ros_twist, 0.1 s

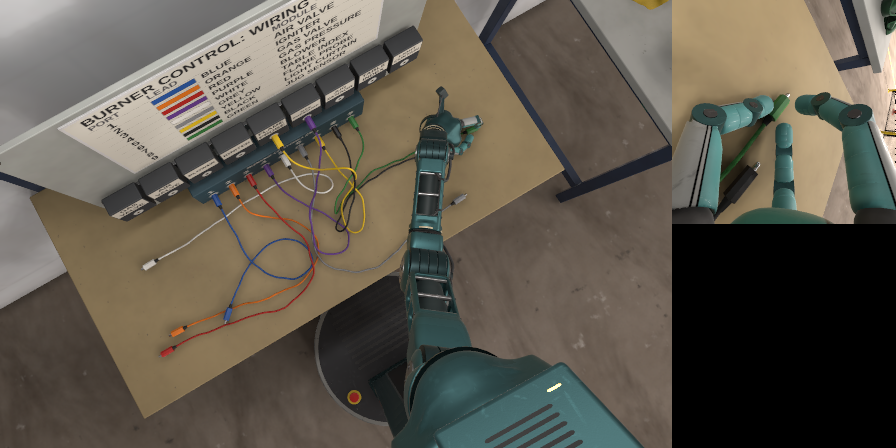R 444 -425 29, -14 -77 -63, -91 -16 39, 26, tips 0 -21 152, 19 11 152, -18 10 153. Base. Camera 269 62 1281, 11 -6 -99, -51 -86 0

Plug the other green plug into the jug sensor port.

twist: {linear: {x: -0.002, y: -0.016, z: -0.038}, angular: {x: 0.00, y: 0.00, z: 0.00}}
gripper: {position: 0.025}
thumb: {thumb_x: 0.000, thumb_y: 0.000, thumb_z: 0.000}
index: {index_x: 0.000, index_y: 0.000, index_z: 0.000}
middle: {middle_x: 0.000, middle_y: 0.000, middle_z: 0.000}
cmd_vel: {linear: {x: 0.000, y: 0.000}, angular: {z: 0.00}}
